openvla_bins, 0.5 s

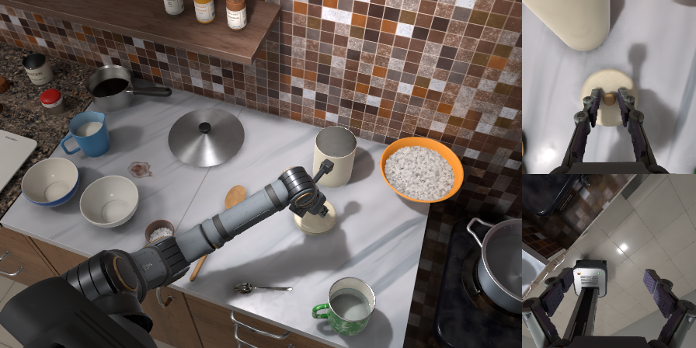R 448 459 917, 3 59 81, 41 73 -55, 106. L 140 86 1329, 28 27 92, 77 50 -39, 30. Camera 1179, -3 -59 -81

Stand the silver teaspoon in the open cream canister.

128 127 127 128 128 128 255 128 126 127 128 128 128 97
